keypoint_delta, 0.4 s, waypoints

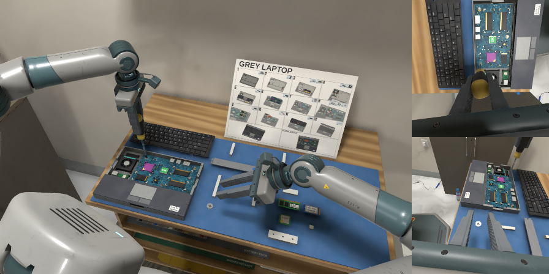R 47 756 522, -76 61 21, 27 1 96, 32. L -222 701 730, 0 100 0, -14 0 -99, 29. Base. Camera 1696, 0 72 70, 100 0 0

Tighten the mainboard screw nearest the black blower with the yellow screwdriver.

R500500500500500500500500500 L502502502471500531529500469 B500500500
